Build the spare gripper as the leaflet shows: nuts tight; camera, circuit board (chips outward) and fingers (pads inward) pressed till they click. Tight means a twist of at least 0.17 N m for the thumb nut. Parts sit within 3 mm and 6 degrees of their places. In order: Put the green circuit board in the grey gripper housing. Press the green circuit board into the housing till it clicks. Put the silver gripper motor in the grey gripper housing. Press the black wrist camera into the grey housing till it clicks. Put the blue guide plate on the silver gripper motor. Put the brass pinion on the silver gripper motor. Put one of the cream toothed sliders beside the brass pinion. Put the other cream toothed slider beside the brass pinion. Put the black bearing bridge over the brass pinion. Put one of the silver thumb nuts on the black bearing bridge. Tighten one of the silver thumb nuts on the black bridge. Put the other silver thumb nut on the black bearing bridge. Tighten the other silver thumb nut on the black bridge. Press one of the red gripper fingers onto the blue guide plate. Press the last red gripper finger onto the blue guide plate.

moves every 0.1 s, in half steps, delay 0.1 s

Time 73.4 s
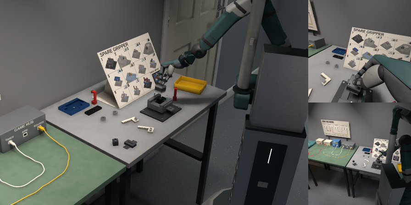C529 R522712687465585460426501567000t515537625i516554626m507545563e621602684

R502528498
R502538498500500502500
R502540498500500502500
R502538498499500504500
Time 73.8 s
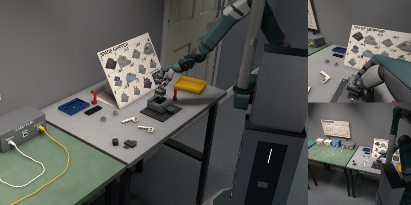C529 R522718687464584460426500567000t515537625i516554626m507545563e618604685

R502536500
R502530500
R502522500
R502516500
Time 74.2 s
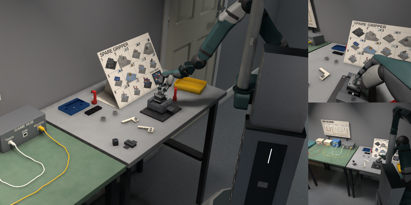C529 R522725687463584460426499567000t515537625i516554626m507545563e612608685

R500514500
R500510500
hold
hold
